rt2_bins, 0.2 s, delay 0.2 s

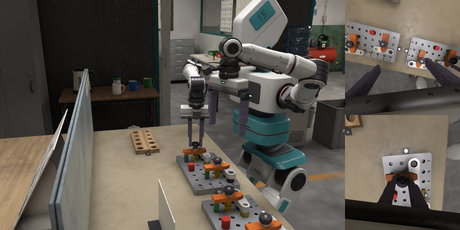R 465 94 958, 0 0 -100, -91 42 0, 33. L 498 360 1126, 0 0 -100, 17 -99 0, 128. Base. Camera 1070 1177 1476, -40 -87 -30, -91 42 0

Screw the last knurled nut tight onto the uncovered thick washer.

0 128 128 128 128 128 45 255 128 128 128 128 128 128 0 128 128 128
